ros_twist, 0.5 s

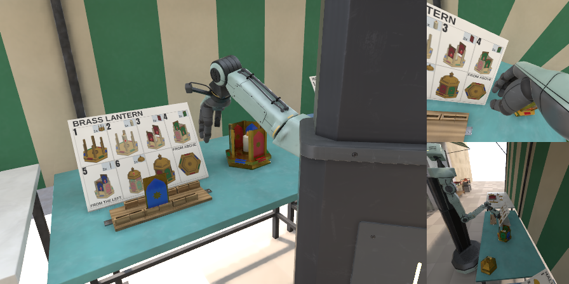R 362 424 959, -4 16 -99, 92 40 3, 18, tips 20 38 149, 30 74 150, 8 75 150, -13 48 79. Base. Camera -468 139 1240, 90 28 -33, 28 -96 -6

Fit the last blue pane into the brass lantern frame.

twist: {linear: {x: -0.219, y: 0.087, z: 0.005}, angular: {x: 0.09, y: 0.07, z: 0.35}}
gripper: {position: 0.019}
thumb: {thumb_x: 0.000, thumb_y: 0.000, thumb_z: 0.000}
index: {index_x: 0.000, index_y: 0.000, index_z: 0.000}
middle: {middle_x: 0.000, middle_y: 0.002, middle_z: 0.000}
ring: {ring_x: 0.000, ring_y: 0.000, ring_z: 0.000}
cmd_vel: {linear: {x: 0.000, y: 0.000}, angular: {z: 0.000}}
